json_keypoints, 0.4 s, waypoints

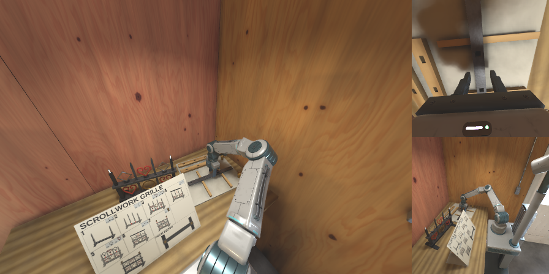R 532 -330 59, 0 1 -100, -99 15 0, 45. Base. Camera -3 99 790, 69 -48 -54, -57 -82 0
{"arm": {"points": [532.8, -331.6, 179.1, 564.7, -334.7, 58.9, 500.3, -325.1, 59.2]}, "base": [0.0, 0.0, 0.000]}

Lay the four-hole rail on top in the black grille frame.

{"arm": {"points": [533.2, -331.4, 155.4, 566.0, -335.4, 35.6, 501.7, -325.2, 35.3]}}
